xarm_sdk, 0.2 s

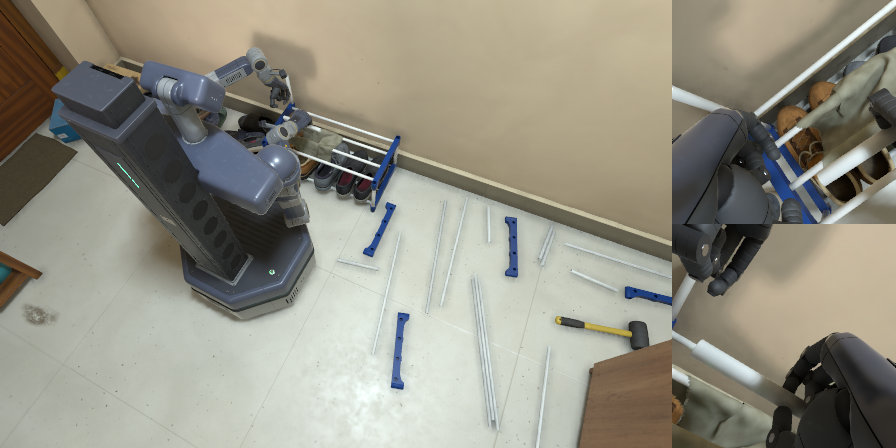R 536 20 333, 43 3 -90, 90 -2 43, 2, tips 17 34 105, 19 58 107, 6 45 62, -10 43 56, -22 42 51. L 549 135 377, -43 -10 -90, -90 10 42, 24, tips 17 -19 107, 16 -74 108, 7 -43 74, -10 -40 66, -21 -39 59. Base. Camera -406 -697 1586, 40 26 -88, 46 -89 -5
right.set_servo_cartesian([535.6, 20.1, 332.6, 154.4, -1.7, 89.8])
right.set_gripper_position(19)
right.move_thumb(17.3, 34.2, 105.4)
right.move_index(18.7, 57.7, 107.5)
right.move_middle(6.2, 45.1, 62.5)
right.move_ring(-10.0, 43.1, 55.7)
right.move_little(-22.0, 42.0, 50.6)
left.set_servo_cartesian([548.7, 134.7, 376.9, 154.9, -7.8, -92.8])
left.set_gripper_position(214)
left.move_thumb(16.8, -19.5, 106.6)
left.move_index(16.4, -74.3, 107.6)
left.move_middle(6.6, -43.1, 74.3)
left.move_ring(-9.9, -40.2, 65.8)
left.move_little(-21.3, -38.6, 59.2)
base.move(0.0, 0.0, 0.0)

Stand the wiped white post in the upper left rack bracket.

right.set_servo_cartesian([539.8, 13.6, 344.7, 153.5, -5.8, 89.0])
right.set_gripper_position(0)
right.move_thumb(20.3, 52.3, 96.4)
right.move_index(22.6, 38.4, 95.0)
right.move_middle(6.2, 44.6, 63.1)
right.move_ring(-10.3, 42.5, 55.9)
right.move_little(-21.6, 42.0, 50.5)
left.set_gripper_position(213)
left.move_thumb(16.3, -19.4, 106.6)
left.move_index(15.9, -74.7, 107.5)
left.move_middle(6.6, -43.1, 74.4)
left.move_little(-20.5, -38.7, 59.3)
base.move(0.1, 0.0, 0.0)
